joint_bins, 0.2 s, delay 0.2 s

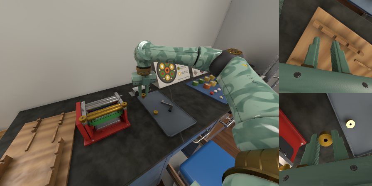R joints 120 48 -102 97 142 -113 -79, 506 -263 1061, -1 0 -100, -28 -96 1, 23. L joints 128 74 -104 122 145 -121 15, 389 342 1060, 0 1 -100, 97 26 0, 22. Torso joints 296. Base. Head -29 34. Camera 160 -44 1350, 72 -41 -57, -49 -87 0

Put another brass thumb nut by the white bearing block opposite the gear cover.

120 106 141 101 131 115 85 1 128 128 128 128 128 128 128 50 128 128 128 128 128 128
